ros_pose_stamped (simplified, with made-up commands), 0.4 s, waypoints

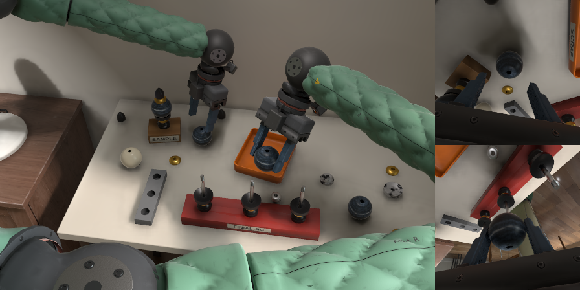R 590 -328 186, -42 26 -87, -53 -85 0, 55. L 776 -116 86, -20 17 -97, -63 -78 0, 70. Base. Camera -78 -430 913, 67 21 -71, 28 -96 -2
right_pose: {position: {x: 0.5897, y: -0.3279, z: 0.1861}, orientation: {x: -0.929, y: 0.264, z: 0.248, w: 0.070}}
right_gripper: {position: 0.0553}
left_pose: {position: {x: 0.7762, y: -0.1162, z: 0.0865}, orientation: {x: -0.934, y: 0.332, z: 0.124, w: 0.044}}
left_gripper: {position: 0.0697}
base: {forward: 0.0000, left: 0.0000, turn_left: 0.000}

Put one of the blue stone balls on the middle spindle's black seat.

right_pose: {position: {x: 0.5559, y: -0.3078, z: 0.1824}, orientation: {x: -0.929, y: 0.265, z: 0.248, w: 0.071}}
right_gripper: {position: 0.0451}
left_pose: {position: {x: 0.7760, y: -0.1162, z: 0.0865}, orientation: {x: -0.934, y: 0.332, z: 0.124, w: 0.044}}
base: {forward: 0.0000, left: 0.0001, turn_left: 0.000}
